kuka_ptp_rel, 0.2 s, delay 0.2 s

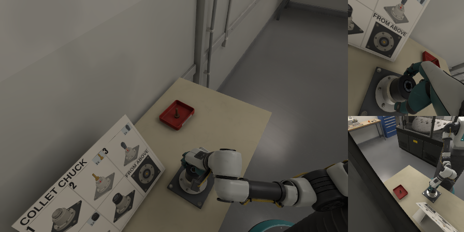R joints 27 -6 83 -34 -86 48, 546 -267 97, -1 1 -100, 63 -78 -1, 68, tips 15 5 125, 24 88 125, 7 88 125, -10 40 61, -22 40 55. Torso joints 431. Base. Camera 606 73 815, 1 -65 -76, -100 3 -3

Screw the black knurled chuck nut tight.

PTP_REL {A1 -0.64, A2 6.87, A3 2.94, A4 20.22, A5 0.26, A6 -20.04}
GRIP(66.5)
SET_ring({ring_x 0.1, ring_y -0.1, ring_z 1.4})
